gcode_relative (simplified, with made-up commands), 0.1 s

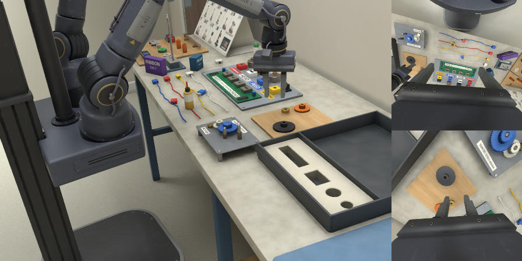R 515 -332 98, 0 0 -100, -71 70 0, 35. L 375 -48 347, 0 0 -100, 0 100 0, 110. Camera -180 -1271 616, 37 80 -47, 88 -46 -10

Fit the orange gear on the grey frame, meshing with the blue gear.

T1 G91 G1 X23.6 Y0.8 Z-1.0 A0.0 B-0.1 C-0.9 S34.8
